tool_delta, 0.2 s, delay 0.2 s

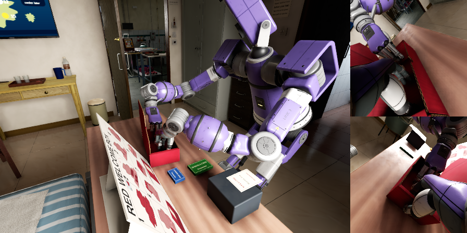R -110 461 778, -11 99 1, 38 5 -92, 4, tips 17 45 123, 23 65 124, 7 64 123, -11 43 56. L -62 472 640, -18 98 -8, 41 0 -91, 56, tips 15 -11 125, 24 -82 126, 6 -82 125, -10 -40 66. Base. Camera 1254, -1 43 90, 100 2 0

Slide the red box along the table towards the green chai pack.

R500499500500500497496t499520490i499491497m499492497r500500500 L535501492501519504501t500500499i500500500m500500500r500500500 B500500500
